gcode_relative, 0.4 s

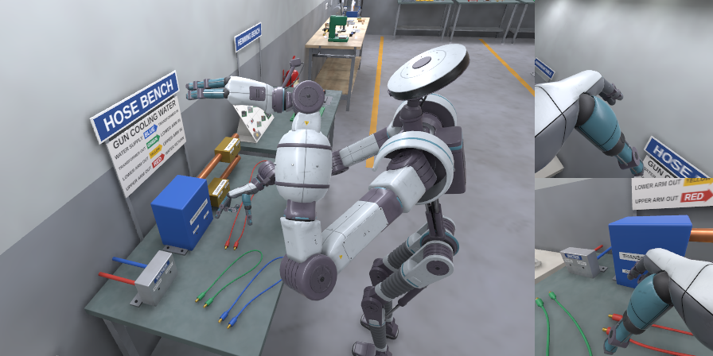R 681 323 130, -7 62 -78, 95 29 15, 85, tips 21 -14 152, 22 129 153, 8 54 93. L 569 493 753, 95 -16 -29, -27 -87 -41, 119, tips 21 14 152, 30 -130 154, 6 -130 154. Base. Camera 53 1179 1058, 39 -73 -57, -89 -45 -4

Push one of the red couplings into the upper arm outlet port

T1 G91 G1 X-9.2 Y-2.7 Z-7.1 A0.4 B7.4 C-3.4 S85.4
T2 G91 G1 X-0.2 Y0.1 Z0.4
